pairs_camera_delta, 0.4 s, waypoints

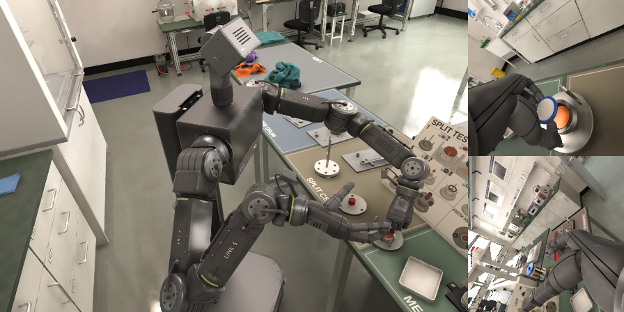R 252 95 578, 91 -34 25, 42 72 -56, 81, tips 13 -10 103, 18 89 104, 3 90 105, -11 90 102, -24 88 86. L 489 227 956, 8 79 60, 57 -53 62, 23, tips 14 -15 91, 14 -63 91, 5 -38 53, -9 -36 47, -18 -35 42. Base. Camera 852, -8 -79 -60

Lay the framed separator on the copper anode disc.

R: position x=+0 y=+0 z=+0 rotation rx=-0.1 ry=+0.0 rz=-0.1 | L: position x=+1 y=+16 z=+12 rotation rx=+0.0 ry=+0.1 rz=-0.1 grip=-15 thumb thumb_x=+0 thumb_y=-5 thumb_z=-1 index index_x=+0 index_y=+5 index_z=-1 middle middle_x=+0 middle_y=+0 middle_z=+0 ring ring_x=+0 ring_y=+1 ring_z=+1 little little_x=+0 little_y=+0 little_z=+0 | base forward=+0 left=+0 turn_left=+0.0
